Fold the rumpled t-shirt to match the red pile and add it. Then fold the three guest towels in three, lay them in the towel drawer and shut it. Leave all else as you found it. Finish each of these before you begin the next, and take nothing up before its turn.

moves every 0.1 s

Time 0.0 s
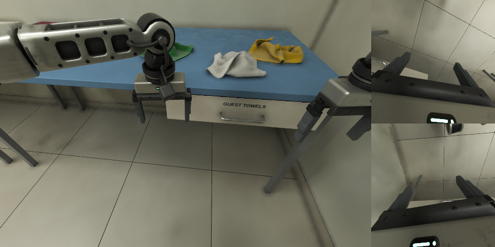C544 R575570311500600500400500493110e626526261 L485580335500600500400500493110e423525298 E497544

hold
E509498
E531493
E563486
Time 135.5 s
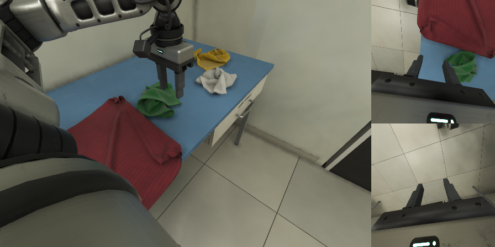C546 R618567234500600500425500566050e610522160 L490567345500600500425500566050e418523326 E542545

B554500500
B545500500
B535500500
B523500500
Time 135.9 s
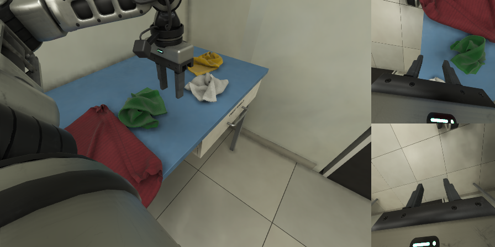C546 R618567234500600500425500566050e611522161 L490567345500600500425500566050e419523327 E542545

B510500500
B501500503
B498500509
B499500515
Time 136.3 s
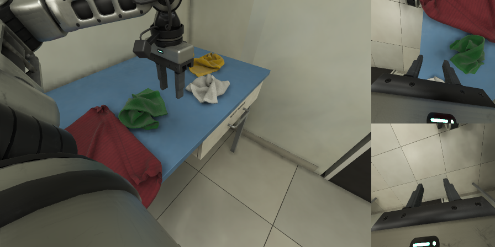C546 R618567234500600500425500566050e612522162 L490567345500600500425500566050e421523330 E542545

B500500522
L500500500500499500500 B501500529
R499500500500499500500 B501500535
B501500540
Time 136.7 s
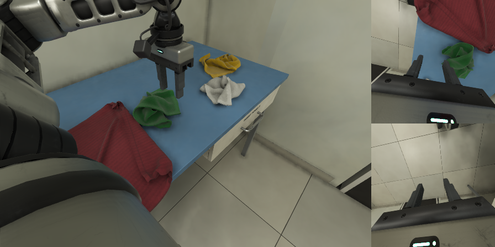C546 R618567234500600500424500565050e612522162 L490567345500600500424500565050e420523329 E542545

R500500501 B500500546
L499500500 B500500551
B500500556
B500500561
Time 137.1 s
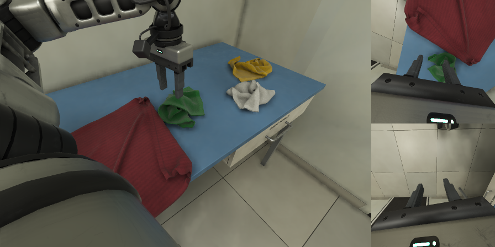C546 R618567234500600500424500565050e611522160 L489567345500600500424500565050e423523330 E542545

B500500566
B500500570
B500500573
B500500575
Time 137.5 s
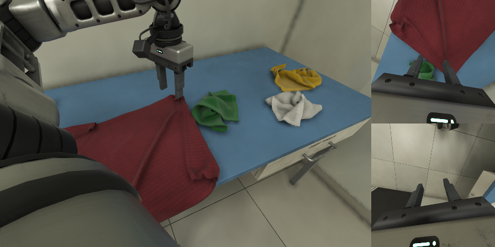C546 R618567234500600500424500565050e610522159 L490567345500600500424500565050e423523331 E542545

R500500501 B500500578
B500500580
L499501500 B500500581
B500500582
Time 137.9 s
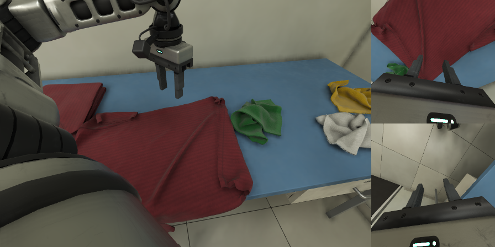C546 R618567234500600500424500565050e610522159 L489567345500600500424500565050e423524331 E542545

L500500500 B500500582
B500500582
B500500582
B500500580
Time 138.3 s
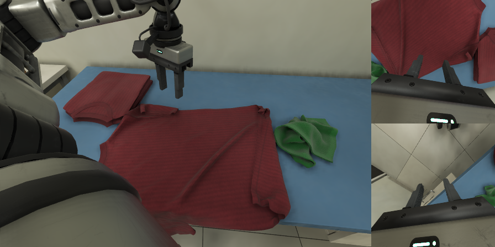C546 R618567234500600500424500565050e610522159 L489567345500600500424500565050e423524331 E542545

B500500578
B500500576
B500500573
B500500570
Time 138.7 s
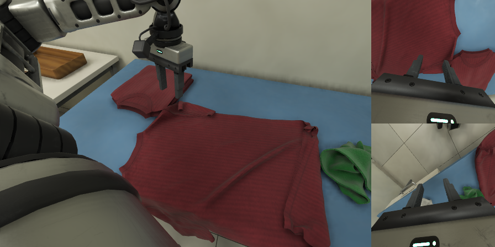C546 R618567234500600500424500565050e611522160 L489567345500600500424500565050e423524330 E542545

R500500499 B500500566
B500500562
B500500557
B500500552
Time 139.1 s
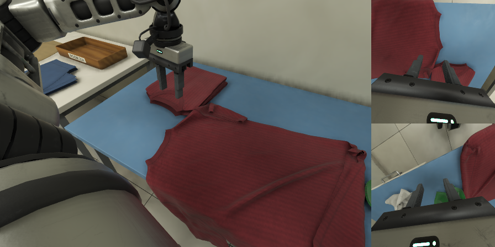C546 R618567234500600500424500565050e611522160 L489567345500600500424500565050e422524330 E542545

B500500547
L501500500 B500500541
B500500535
R500500499 B500500529
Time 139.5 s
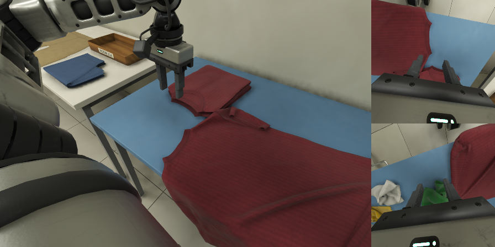C546 R618567234500600500424500565050e612522161 L490567345500600500424500565050e421523329 E542545

B500500523
B500500517
R500500499 L501500500 B500500510
hold
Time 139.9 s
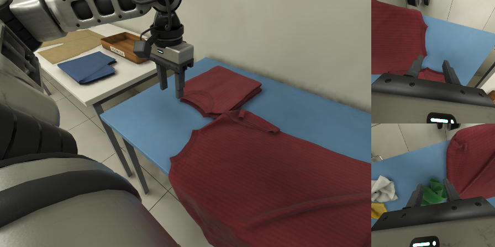C546 R618567233500600500424500565050e612522162 L490567345500600500424500565050e420523329 E542545

hold
hold
hold
E497501
E479505
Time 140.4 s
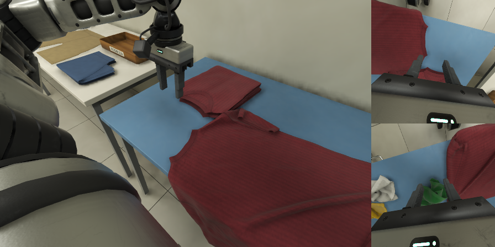C546 R618567234500600500424500565050e612523162 L490567345500600500424500565050e420523329 E542545

E449513
E416522
E391529
E382531
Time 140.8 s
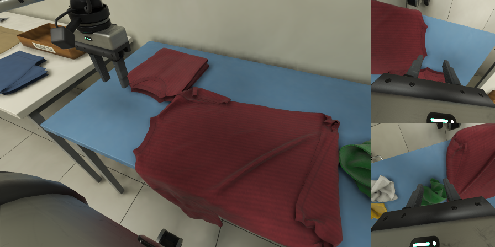C551 R608565277500600500406500533050e629520208 L448565334500600500406500533050e389521293 E521551

E391529
E417522
E452513
hold
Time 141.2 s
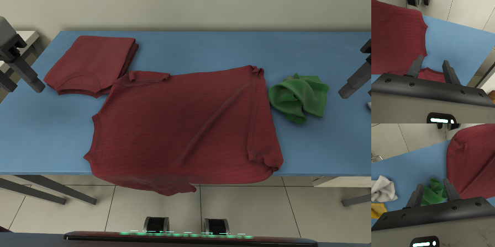C556 R587563310500600500400500500050e629519252 L417563312500600500400500500050e375520254 E501556

hold
hold
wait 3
B500500501
B500500508
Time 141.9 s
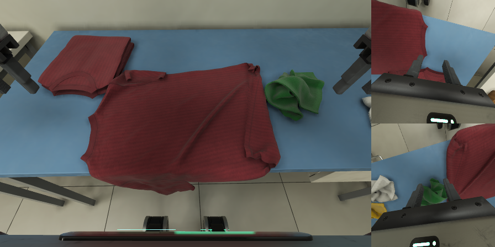C557 R585563313500600500400500498050e628519255 L415563310500600500400500498050e374519252 E500556

B500500520
B500500533
L499500499 B500500544
R499500501 B500500553
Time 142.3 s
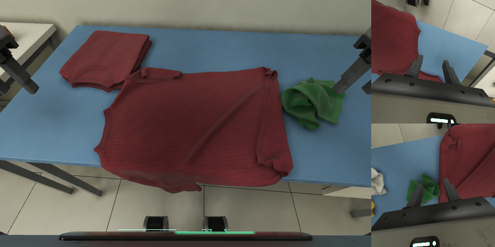C557 R585563313500600500400500498050e629519253 L415563310500600500400500498050e375520254 E500556

B500500561
B500500568
B500500572
L499500500 B500500574
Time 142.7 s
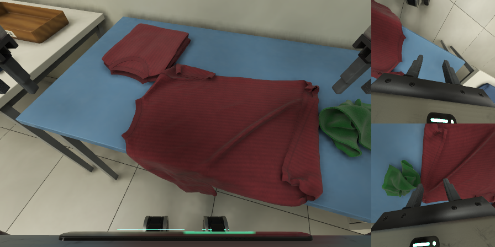C557 R585563313500600500400500498050e629518252 L415563310500600500400500498050e375520255 E500556

B500500574
B500500573
B500500568
B500500561
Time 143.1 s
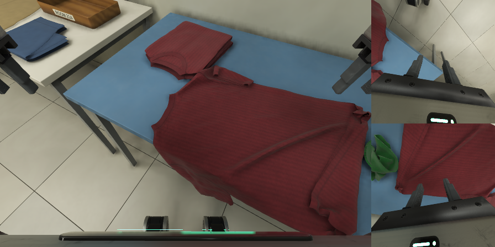C557 R585563313500600500400500498050e629518253 L415563310500600500400500498050e375520254 E500556

B500500553
L501500500 B500500544
B500500533
B500500521
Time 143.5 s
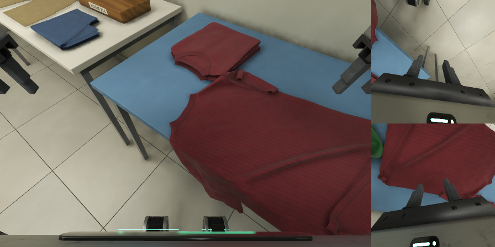C557 R585563313500600500400500498050e628518255 L415563310500600500400500498050e375520252 E500556

R501500499 L501500500 B500500509
L501500501
hold
hold
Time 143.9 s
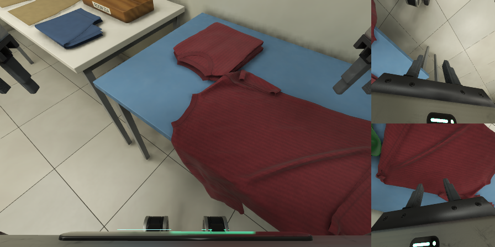C557 R585563313500600500400500498050e628519255 L415563310500600500400500498050e374519251 E500556

hold
R486508511503497501500 L517508502
R473517523505494501500 L534517504
R468520527505493501500 L540520505
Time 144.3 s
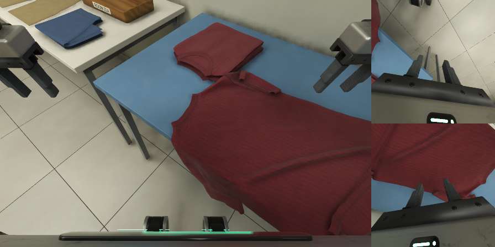C557 R577568319499600505400499492050e626517260 L425568311500600500400500498050e376519256 E500556

R468519526506493502497 L540520505500499500497
R468519526507493502500 L540519504
R468519527507493502500 L540519504e518495531
R467519527507493502500 L539519505e520496531
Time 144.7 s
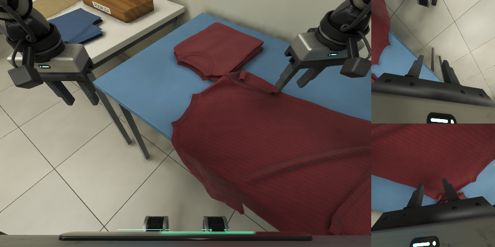C557 R563576330495599514402498481047e620517273 L443577314499600500400499497047e383517271 E500556

R468519526507493501500 L539519505500499499500e522500531
R468519526506492501500 L539519505e525502531
R468519527506492502500 L539519505e527504530
R468519527507493502500 L540519504e530504529
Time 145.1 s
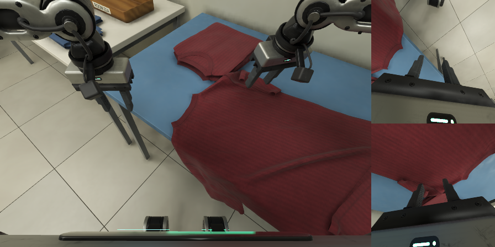C557 R548585341491597522405498469047e611518285 L460585316500600499400500496047e394517285 E500556

R468519526507493502497e478505523 L540519504501499500497
R467518526507493502500 L539519505501499500497
R467518527507493502500 L539519505
R468519527507493501500 L539519505
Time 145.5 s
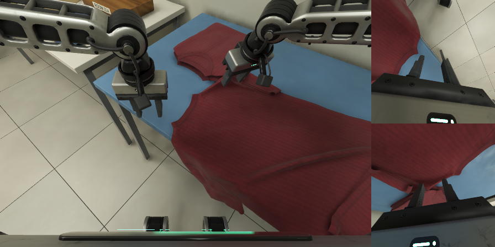C557 R533593353486594530409499459044e600522295 L478594319500600500400500495044e409521297 E500556

R469519525506493501500 L538519504500500499500
R475522520504494501500 L528524503
R482526516502495501500 L517529501
R486528514501495500500 L512531501
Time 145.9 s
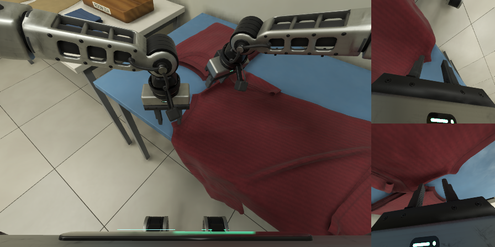C557 R523604361482593532413500451044e589529302 L489606320500600500400500495044e421527303 E500556

R488527512500496500500 L511529501
R492520507 L507521500
R497513502 L502512500
R501511500501500500500 L500508500
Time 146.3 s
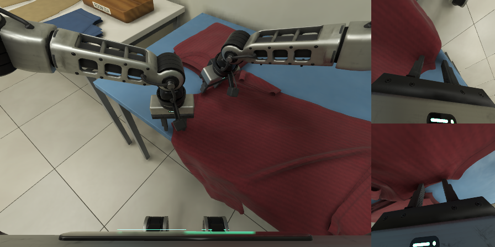C557 R520612363481593532414500449044e584535304 L491614320500600500400500495044e426533304 E500556

R500510500 L500508500
R500507500 L500505500
hold
hold
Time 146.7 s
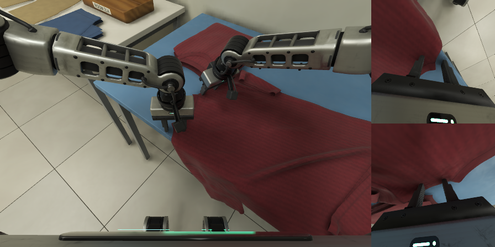C557 R520614364481593532414500448044e583536304 L492615320501600500400501495044e426534304 E500556

R500502500500500500490 L499503500499500501492
hold
hold
hold
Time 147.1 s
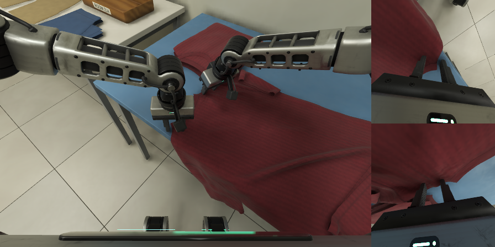C557 R520614363480592533414500448034e583536304 L492615320501600500400501495036e426534304 E500556

R501502500499500500490 L499503499500499501491
R501502500499500500490
L498503499500500501497
hold
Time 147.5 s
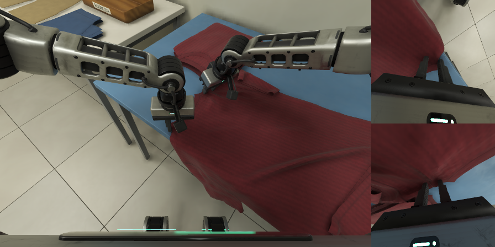C557 R520614363480593532414500448025e583536304 L492615320501600501400501494024e426534304 E500556

hold
R501502500500500499492 L498503499499500501492
hold
hold
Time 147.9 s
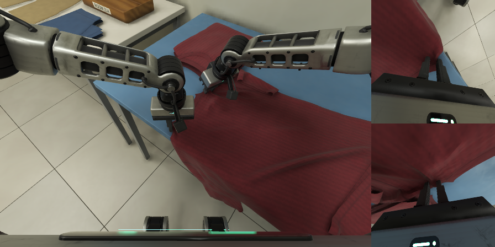C557 R520614363480593532414500448017e583536304 L492615320501600501400501494017e426534304 E500556

R501502500500500500491 L498503499499500501491
hold
R501502501
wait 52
R499497503500501500500 L497500502
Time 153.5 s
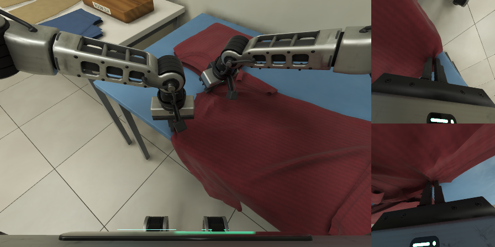C557 R520614363480592532415500448007e583536304 L492615320501600500400501494008e426534304 E500556

R498492506501502500500 L495497504
R497489507501502500495 L495494506500500500495
R497488506501501501500 L496492506
R497488506502501501500 L496493505500500500495
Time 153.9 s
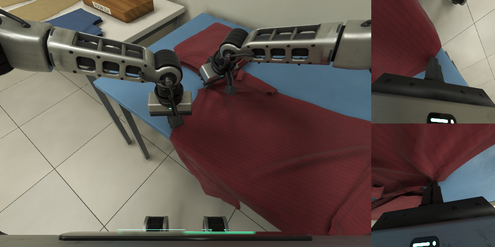C557 R519610366480592534413500450003e582534305 L490613322500600500400500495000e424533304 E500556

R497490506502502501500 L497494505
R497494503 L498496504
hold
L500500500
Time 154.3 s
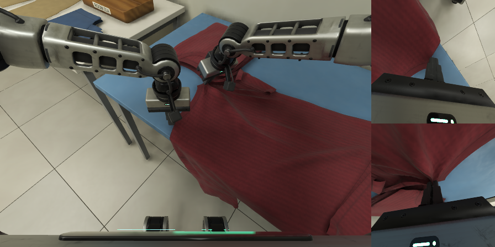C557 R518607367480591536413500451003e582533305 L489611324500600500400500494000e424532304 E500556

R500500500 L500500500
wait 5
L501500499500492500510
L502500499500484500513
L502500499500482500500
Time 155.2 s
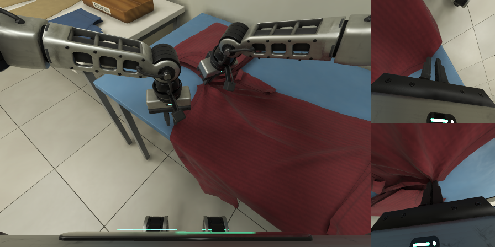C557 R518607367480591536413500451003e582533305 L489611324500600500402500483013e424532304 E500556

L502500499500482500506
L502500499500482500500
L502500499500482500506
L502500498500483500500
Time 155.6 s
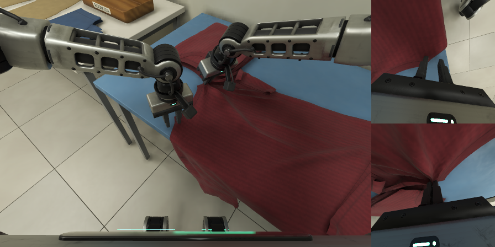C557 R518607367480591536413500451003e582533305 L490611323500600500410500456025e424533304 E500556

L502500498500483500506
L502500499500482500500
L502500499500482500507
L502499499500482500500
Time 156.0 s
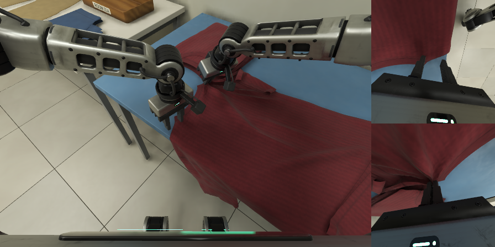C557 R518607367480591536413500451003e582533305 L491611323500600500426500433038e425533304 E500556

L502499499499482500506
L502500499499482500500
L502500499500483500506
L502500499500483500500
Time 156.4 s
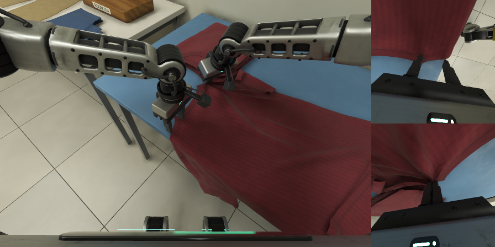C557 R518607367480591536413500451003e582533305 L492611322500600500447500415050e425534304 E500556

L502500499500483500500
L502503499500490500500
L502506499
L502508500
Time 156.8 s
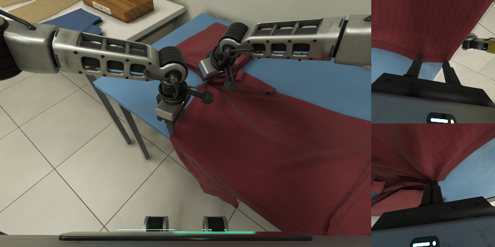C557 R518607367480591536413500451003e582533305 L493612322500600500461500408050e426535304 E500556

L502508500500500500500
L501508499
L501507499
hold
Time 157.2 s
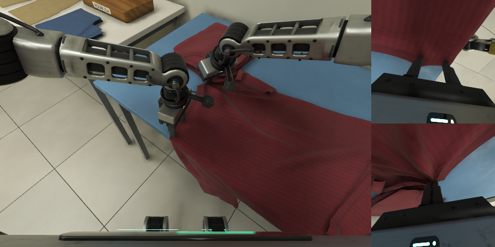C557 R518607367480591536413500451003e582533305 L494615322500600500461500408050e427537304 E500556

hold
hold
L500502500500500500490
hold
hold
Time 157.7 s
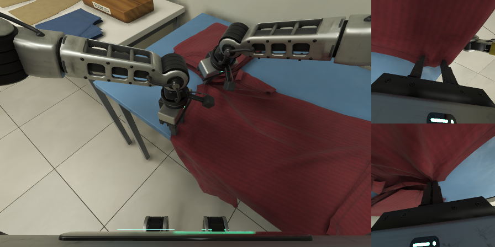C557 R518607367480591536413500451003e582533305 L494615322500600500461501408040e427537304 E500556

L500502499499500500497
hold
hold
L499502499500501501490
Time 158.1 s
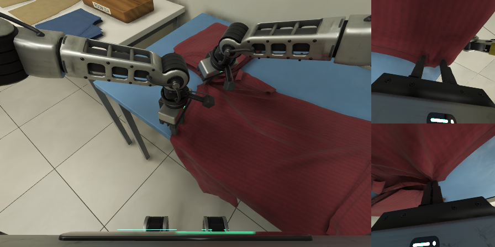C557 R518607367480591536413500451003e582533305 L494615322501600500461500408037e427537304 E500556

L499502499500501501490
hold
L499502499499500500490
hold
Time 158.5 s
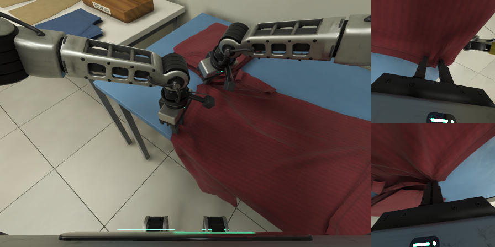C557 R518607367480591536413500451003e582533305 L494615322500600500461500408021e427537304 E500556

hold
hold
L499502499500500500491
hold
